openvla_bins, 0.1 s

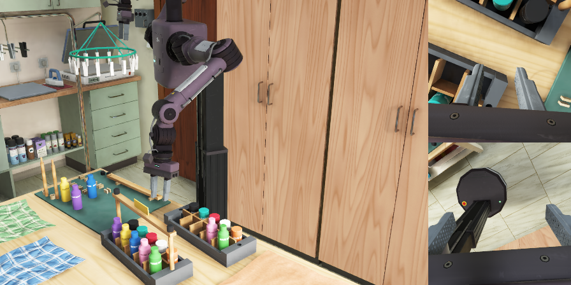R -435 -507 2155, -9 97 25, -39 -26 88, 110. L -181 177 1496, -8 98 19, -87 -16 47, 38. Base. Camera 827, 0 -94 -34

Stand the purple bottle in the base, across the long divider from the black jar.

128 128 128 128 128 128 255 111 126 136 128 133 129 87 128 128 128
